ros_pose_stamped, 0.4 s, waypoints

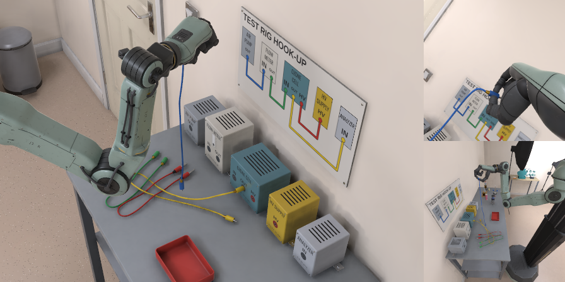R 623 -216 585, 63 23 -74, 72 18 67, 1, tips 25 42 128, 25 68 130, 8 54 76, -13 51 68. Base. Camera -99 -1202 1366, 45 59 -67, 80 -60 1
pose: {position: {x: 0.6232, y: -0.2164, z: 0.5847}, orientation: {x: 0.566, y: 0.741, z: 0.303, w: 0.196}}
gripper: {position: 0.0006}
thumb: {thumb_x: 0.0246, thumb_y: 0.0417, thumb_z: 0.1279}
index: {index_x: 0.0250, index_y: 0.0684, index_z: 0.1296}
middle: {middle_x: 0.0080, middle_y: 0.0544, middle_z: 0.0759}
ring: {ring_x: -0.0134, ring_y: 0.0513, ring_z: 0.0675}
base: {forward: 0.0000, left: 0.0000, turn_left: 0.000}

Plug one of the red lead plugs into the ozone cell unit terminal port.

pose: {position: {x: 0.6231, y: -0.2164, z: 0.5848}, orientation: {x: 0.566, y: 0.741, z: 0.304, w: 0.196}}
thumb: {thumb_x: 0.0274, thumb_y: 0.0626, thumb_z: 0.1166}
index: {index_x: 0.0285, index_y: 0.0486, index_z: 0.1174}
middle: {middle_x: 0.0080, middle_y: 0.0545, middle_z: 0.0759}
ring: {ring_x: -0.0133, ring_y: 0.0505, ring_z: 0.0680}
